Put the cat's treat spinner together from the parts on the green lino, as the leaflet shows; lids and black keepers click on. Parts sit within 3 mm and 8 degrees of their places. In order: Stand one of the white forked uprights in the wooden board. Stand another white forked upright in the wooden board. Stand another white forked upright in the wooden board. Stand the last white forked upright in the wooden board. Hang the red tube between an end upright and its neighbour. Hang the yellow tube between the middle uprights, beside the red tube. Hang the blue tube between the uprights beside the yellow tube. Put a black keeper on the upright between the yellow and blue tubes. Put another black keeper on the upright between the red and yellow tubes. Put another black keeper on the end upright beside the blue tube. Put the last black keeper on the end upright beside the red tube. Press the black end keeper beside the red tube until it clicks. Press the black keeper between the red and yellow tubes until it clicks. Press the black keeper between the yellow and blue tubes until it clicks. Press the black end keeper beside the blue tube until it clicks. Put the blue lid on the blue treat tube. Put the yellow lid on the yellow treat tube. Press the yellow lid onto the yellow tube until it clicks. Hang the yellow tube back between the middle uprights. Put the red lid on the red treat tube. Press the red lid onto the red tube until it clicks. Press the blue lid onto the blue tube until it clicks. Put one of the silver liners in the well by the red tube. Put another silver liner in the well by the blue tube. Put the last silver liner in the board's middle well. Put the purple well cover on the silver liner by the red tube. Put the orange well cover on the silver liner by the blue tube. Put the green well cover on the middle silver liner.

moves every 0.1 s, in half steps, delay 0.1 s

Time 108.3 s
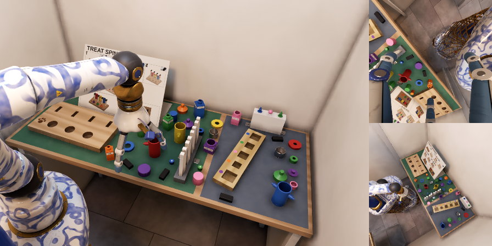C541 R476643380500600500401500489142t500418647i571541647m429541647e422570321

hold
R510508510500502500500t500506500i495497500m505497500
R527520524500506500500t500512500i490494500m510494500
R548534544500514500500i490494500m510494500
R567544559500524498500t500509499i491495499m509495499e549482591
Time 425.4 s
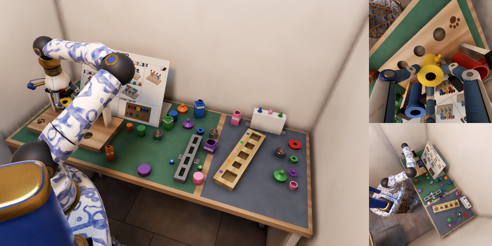C541 R392675472499599511498489599049t500468646i528516646m472516646e462606424

R511490502511498502500
R509494505510500500500
R508496509508500501500
R508496509506500501500
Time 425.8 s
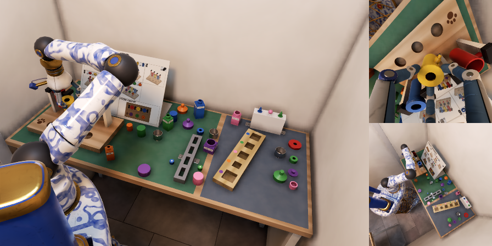C541 R394673474499598519497481598049t500468646i528516646m472516646e464605421

R505498505504500501500
hold
hold
R503500506504498499500
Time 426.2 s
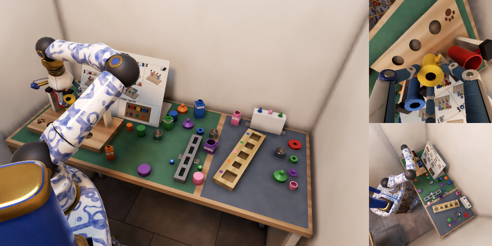C541 R395673474498598520497480598049t500468646i528516646m472516646e465605420

R504500510506498501500i483492494
R503500508506498501500e508506497
R503500508506498501500e508508499
R503500506
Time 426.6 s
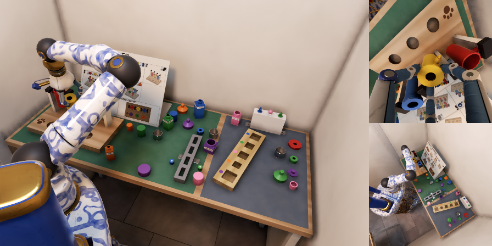C541 R396673476497597525496475597049t500468646i528517646m471516646e466606419

R503500506504500501500
hold
R503498504
R500498502502498500500
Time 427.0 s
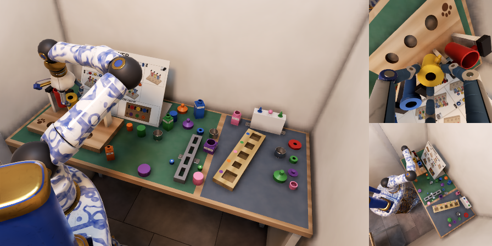C541 R396673477497596526496473596049t500468646i528517646m471516646e467606419

R500500502
hold
hold
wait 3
R502498502502500502500
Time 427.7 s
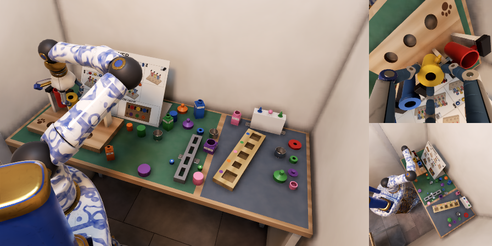C541 R396673478497596527495473596049t500468646i528517646m471516646e467606419

R507498503506498501500
R507500503508498501500
R505500503508498501500
R505500503508500501500
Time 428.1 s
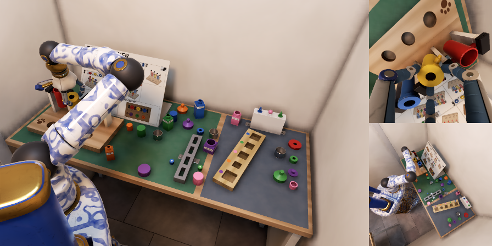C541 R397673478496595531495469595049t500468646i528517646m471516646e469606418

R505500503508500501500
R504500501508500501500
R502500502508500501500
R502500502508500501500
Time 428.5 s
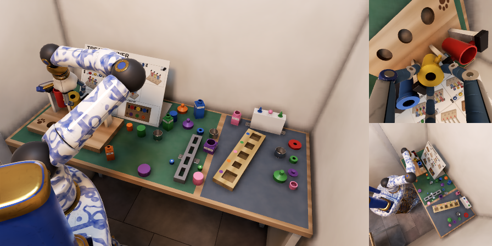C541 R398673479495593537495462593049t500468646i528517646m471516646e470606415

R502502500506500501500
R504502499504502499500i484491494
R504500499504502499500m517492493
R502500498504502499500
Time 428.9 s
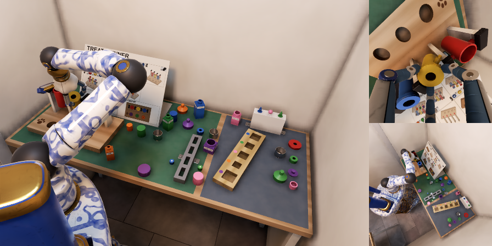C541 R399674479496591541495459591049t500468646i528516646m471516646e471606414

R500500498504502499500
R500500500506504499500
R502502500506504499500
R502502500504504499500
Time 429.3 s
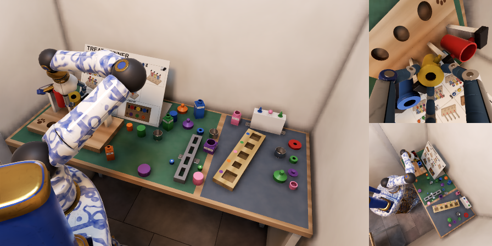C541 R399674479497590544497456590049t500468646i528516646m472516646e471605414

R502500500504504499500
R502500500504502499500e504504499
R502500498504502501500
hold
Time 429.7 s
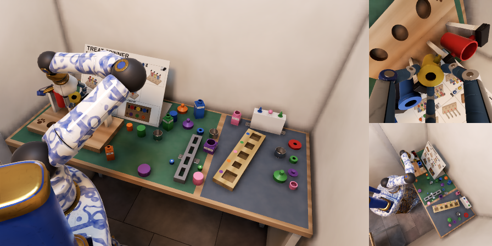C541 R399674479498589546499454589049t500468646i528516646m472516646e471605413

R500500500502500500500
R500500500
hold
hold
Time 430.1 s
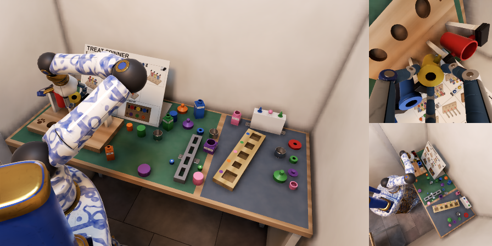C541 R399674479498588548499452588049t500468646i528516646m472516646e471605413

R500500500
R500500500500502502500
hold
R502500500498502502500m516491494
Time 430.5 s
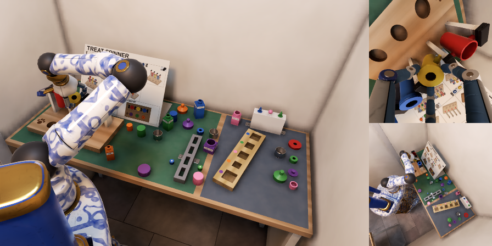C541 R399674479498588548500452588049t500468646i528516646m472516646e471605413

R502500502498502500500
R502500502500504500500
R502500500500504500500
R502500500500504500500
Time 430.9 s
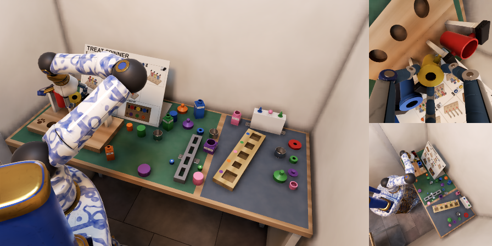C541 R400674479499588547502453588049t500468646i528516646m472516646e471605413

R502498500500504500500
R502500500500504500500
R502500500500504500500
R502500502500504500500
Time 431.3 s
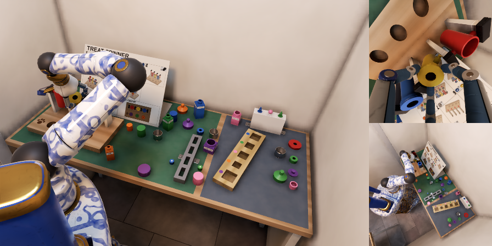C541 R400674479500588547505453588049t500468646i529516646m472516646e471604413

hold
hold
Ri483493494m515491494
hold
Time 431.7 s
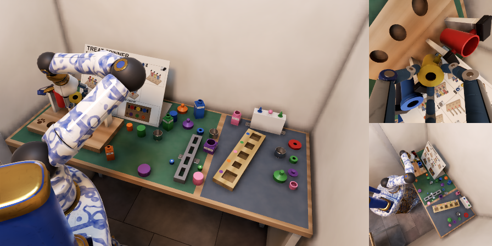C541 R400674479501588547506453588049t500468646i529516646m472516646e470604413

hold
R500500500500504502500
R500500500500506502500
R500498502500506500500
